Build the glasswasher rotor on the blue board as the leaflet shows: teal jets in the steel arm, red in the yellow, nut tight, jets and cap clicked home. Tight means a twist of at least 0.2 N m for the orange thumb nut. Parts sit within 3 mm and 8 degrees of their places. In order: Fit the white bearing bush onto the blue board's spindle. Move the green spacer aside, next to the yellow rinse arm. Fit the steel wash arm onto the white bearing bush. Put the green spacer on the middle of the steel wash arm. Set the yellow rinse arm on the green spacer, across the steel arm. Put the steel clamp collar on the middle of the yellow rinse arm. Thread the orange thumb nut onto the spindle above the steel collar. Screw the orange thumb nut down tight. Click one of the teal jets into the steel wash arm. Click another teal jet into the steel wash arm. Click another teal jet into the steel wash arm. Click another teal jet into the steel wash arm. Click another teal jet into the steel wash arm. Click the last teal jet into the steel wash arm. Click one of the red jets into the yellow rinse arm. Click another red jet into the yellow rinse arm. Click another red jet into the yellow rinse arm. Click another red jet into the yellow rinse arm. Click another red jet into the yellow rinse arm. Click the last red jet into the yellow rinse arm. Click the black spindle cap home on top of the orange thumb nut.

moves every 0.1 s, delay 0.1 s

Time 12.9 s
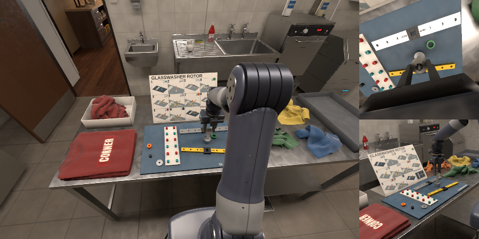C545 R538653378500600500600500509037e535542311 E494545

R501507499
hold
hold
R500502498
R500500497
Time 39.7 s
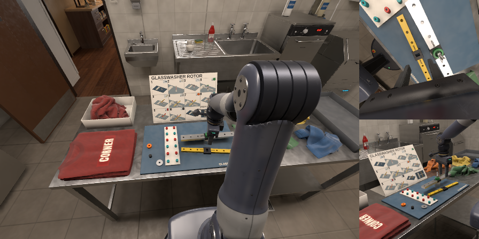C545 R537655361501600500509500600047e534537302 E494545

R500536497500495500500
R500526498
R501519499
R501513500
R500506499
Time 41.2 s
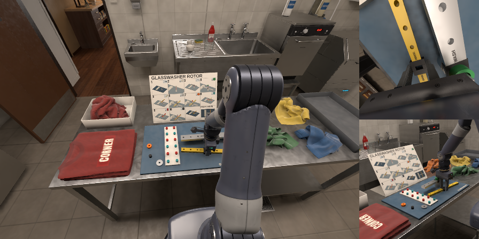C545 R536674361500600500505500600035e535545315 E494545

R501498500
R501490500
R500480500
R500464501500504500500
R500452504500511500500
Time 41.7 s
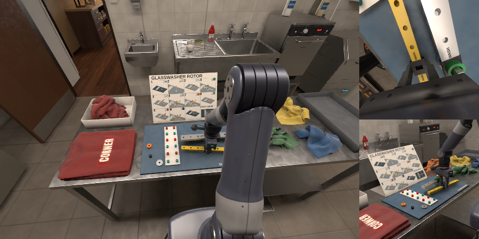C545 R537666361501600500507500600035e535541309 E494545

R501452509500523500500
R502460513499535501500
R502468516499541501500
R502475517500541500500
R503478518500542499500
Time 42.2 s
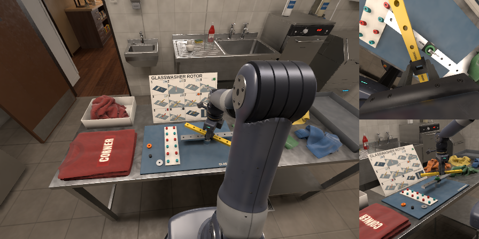C545 R537645368500600500565500576035e535537301 E494545

R503480516500541500500
R502484514500538500500
R501490512500534500500
R501501510500526500500
R501510507501518500500
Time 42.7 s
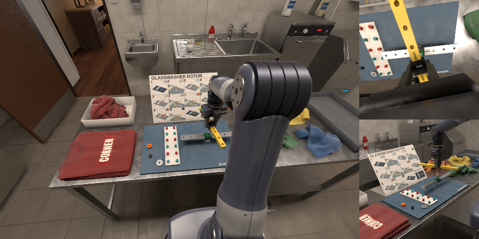C545 R538639376501600499598499519035e535538304 E494545

R501513504501510500500
R501512500
R500507499500501500500
R500502499
hold
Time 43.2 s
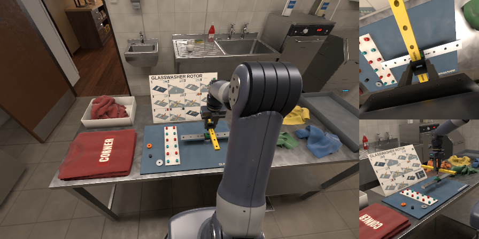C545 R539644377501600500600499509035e535540307 E494545

hold
R501502499
R501505499
R501508500
R500509500
R500512499
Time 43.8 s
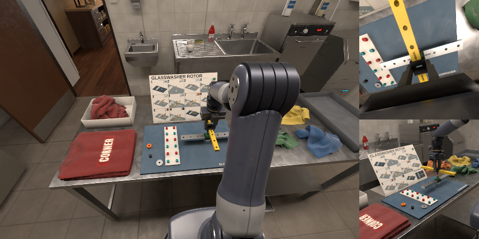C545 R539647377501600500600499509035e535541309 E494545

R500513499
R500512499
R500509499
R501507500
R501506499
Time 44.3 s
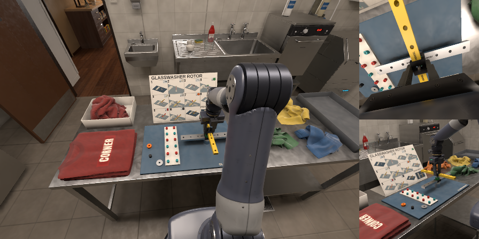C545 R539653377501600500600499509035e535543312 E494545

hold
hold
hold
R500502500
R500505500500499500500
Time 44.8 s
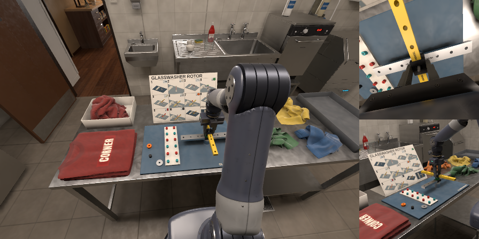C545 R539655377501600500600499509035e535543313 E494545

R500506499
R500504499
R500502499
hold
hold
R501501500500500500514
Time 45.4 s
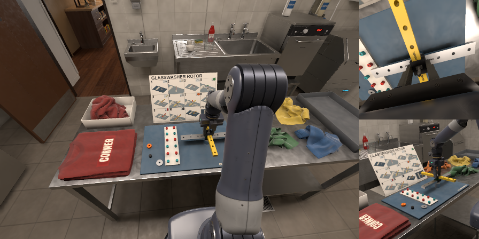C545 R539657377501600500599499510035e535544314 E494545

R501501500500500500508
hold
R500499499
R500495499
R500487499
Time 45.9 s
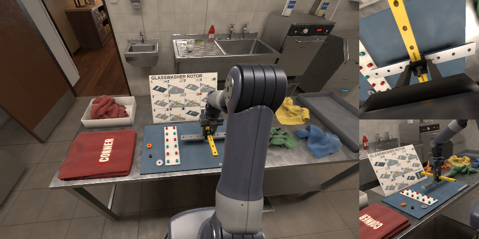C545 R539657377501600499599499510043e535544313 E494545

R499475498501499500500
R497463497500498500500
R486464492500493500500
R469479483500486501500
R456497475500480501500
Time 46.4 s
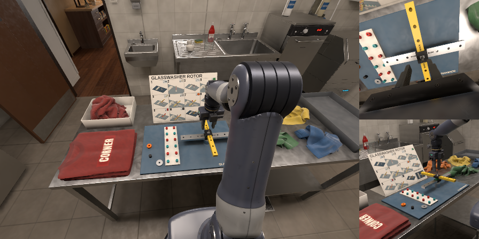C545 R532642374501600500598499521043e532538303 E494545

R452513473500478500500
R453521474499478500500
R454523475499479500500
R453523474500478501500
R454522474500479501500
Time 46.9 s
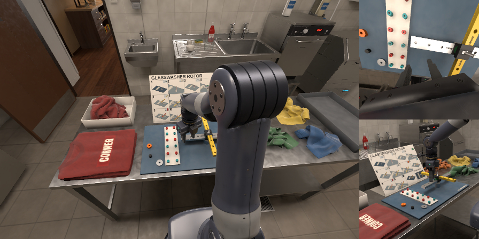C545 R505652360501600500580499559043e522537300 E494545

R455522475500479501500
R455523475500479501500
R458521476500480501500
R464518480500483500500
R472516484500487500500
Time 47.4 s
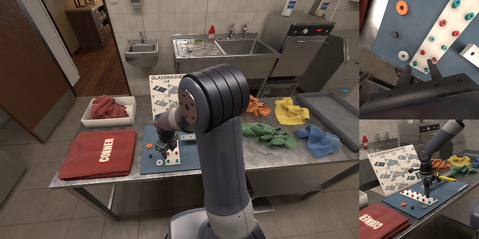C545 R482664348501600500553499585043e510541302 E494545

R479514489500490501500
R486512492500493501500
R491510495500496501500
R496507497500498501500
R499503499
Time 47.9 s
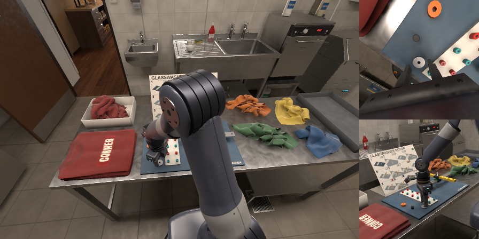C545 R474671344500600500542500591043e504544304 E494545

hold
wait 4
R502499500
hold
hold
hold
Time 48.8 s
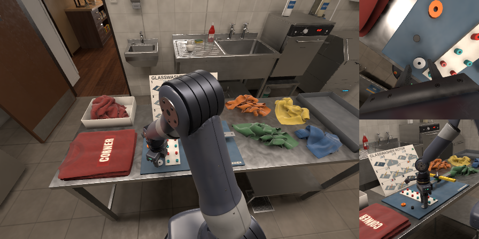C545 R475671344500600500542500591043e504544304 E494545

R501506500
R501511500500499499500
R501509500
R501503500500500500460
R501500500500500501460
R501500499500500501460
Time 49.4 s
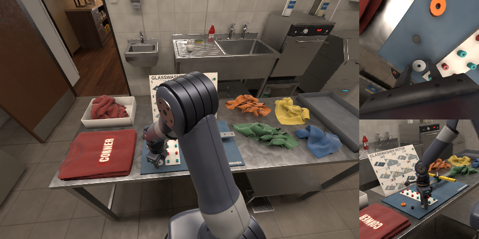C545 R475674344501600500542500591037e502546306 E494545

R501500499500500500467
R501498499
R502492500500501500500
R505484502500502500500
R516476508500507500500
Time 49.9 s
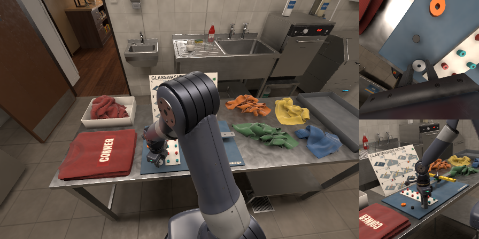C545 R475672344501600500542500591032e504544304 E494545

R528472515500513500500
R540472521500518500500
R546477524500521500500
R548479525500522500500
R549481525500523499500
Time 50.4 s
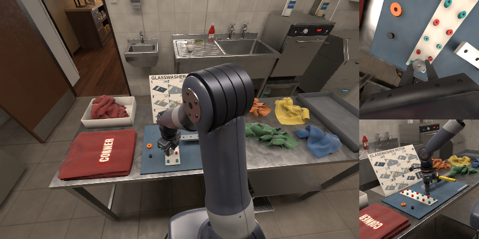C545 R494659354500600500567500574032e518538301 E494545

R549481525500523499500
R550481526500523499500
R550481525500523499500
R549481525500522500500
R544483523501520500500
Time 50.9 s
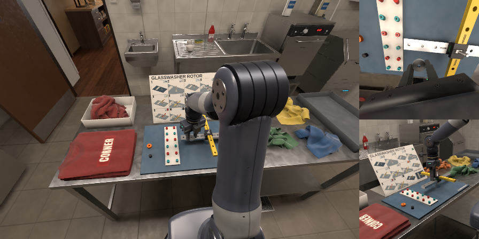C545 R520648368500600499592500538032e529538303 E494545

R537488519501517499500
R529492515500513499500
R522495511500510499500
R516499508500507499500
R510502505500505500500
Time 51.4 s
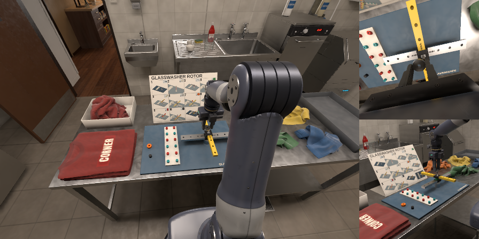C545 R537643376501600500599499512032e535539306 E494545

R506502502
hold
hold
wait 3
R499500499
hold
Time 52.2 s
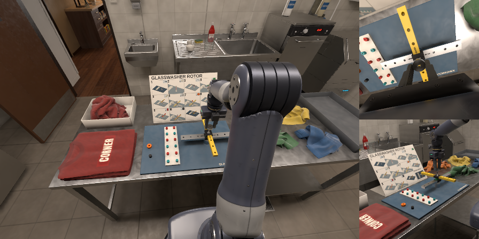C545 R539644377501600499600499509032e535540307 E494545

hold
hold
R500502498
R500505498
R500506498
R500506499
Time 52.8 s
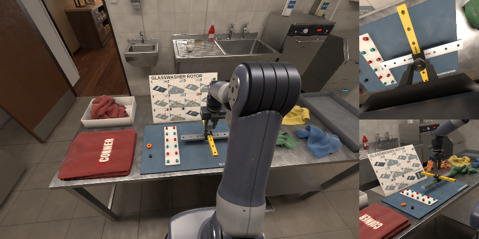C545 R539646377501600499600499509032e535540308 E494545

hold
hold
hold
R501505499
R501511500
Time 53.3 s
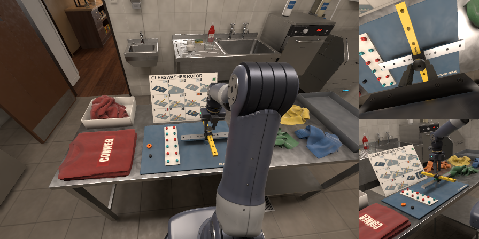C545 R539648377501600499600499509032e535541309 E494545

R501513500501500500500
R500510500
R500507499
R500505499
hold
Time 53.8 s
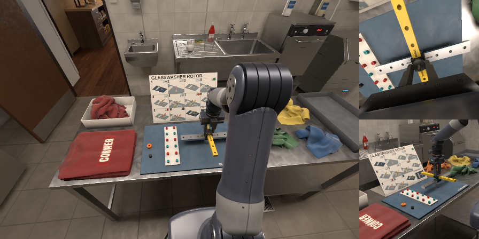C545 R539653377501600500600499509032e535542311 E494545

hold
R501501500500500500515
R501501500500500500510
hold
hold
R500498499
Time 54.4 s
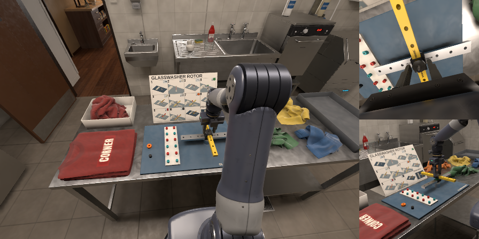C545 R539654377501600500600499509042e535542312 E494545

R500491499
R498481499500500500495
R489472498
R478470496
R462484495
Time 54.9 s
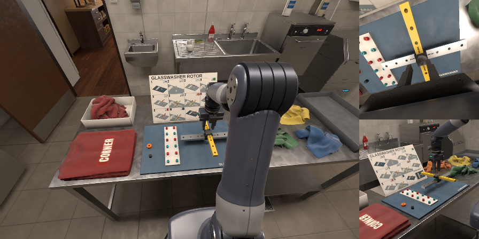C545 R534643377501600500600499509037e533539306 E494545

R449502494
R445514493
R445518493
R444520493500500501500
R445520494
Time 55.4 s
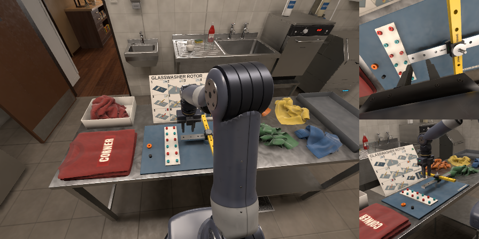C545 R504650374501600500600499509037e521541308 E494545

R447520494
R446520494
R446519494
R447519494
R453518495
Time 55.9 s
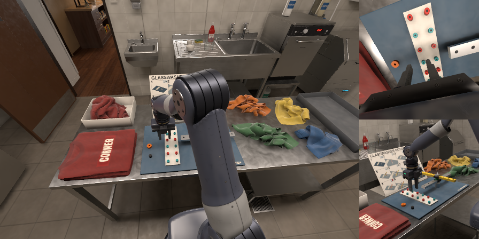C545 R475661371501600500600499509037e505549314 E494545

R461516496500500501500
R469513496
R479511497
R487510498
R492509499500501501500
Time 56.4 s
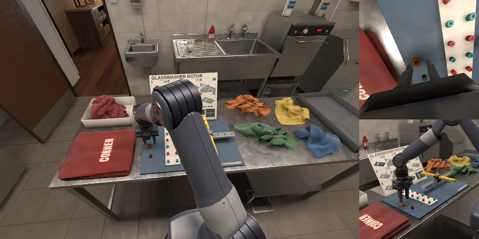C545 R459668370501600500600499509037e496556316 E494545

R496505499
hold
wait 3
R502499499
hold
R502499500
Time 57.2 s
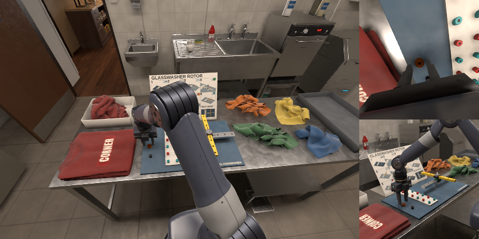C545 R458670370500600500600500508037e495557317 E494545

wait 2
R501499499
R501500499
R501506499500499500500
R501512498
R501510499
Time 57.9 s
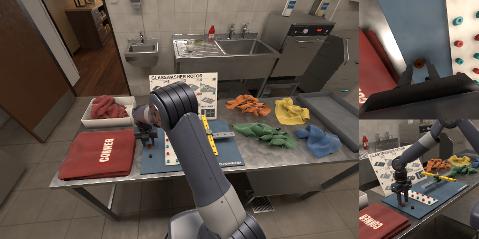C545 R458673370500600500600500509037e494558318 E494545

R501504499501500500463
hold
R501499499500500500500
hold
hold
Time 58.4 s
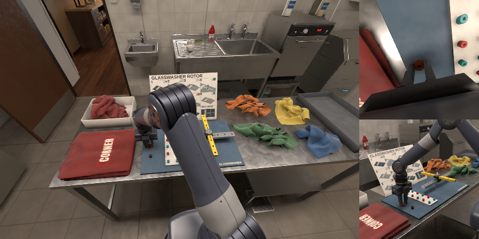C545 R458674370501600500600499509025e494559318 E494545

hold
R501498499
R504492500500497500500
R509485500500493500500
R521480502500483500500
R533480503500472500500
R541481504500465500500
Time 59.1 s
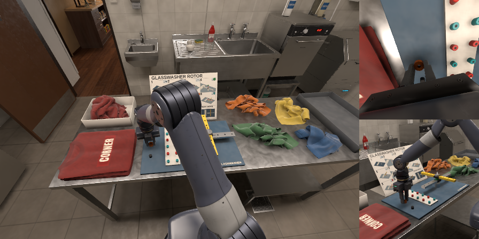C545 R464667370501600500596499528025e500553316 E494545

R544482505500462500500
R545483505500460500500
R545484504500460499500
R545484504501460499500
R544485503500460500500
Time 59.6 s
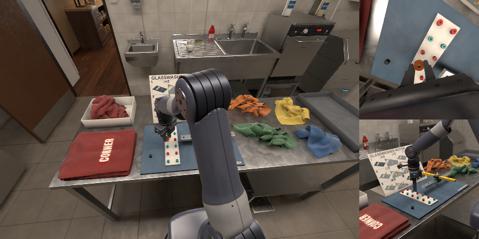C545 R488658373500600500552500585025e514545312 E494545

R544485503500460500500
R545484504500460499500
R544484504501461499500
R544485504500460499500
R545484504500460499500
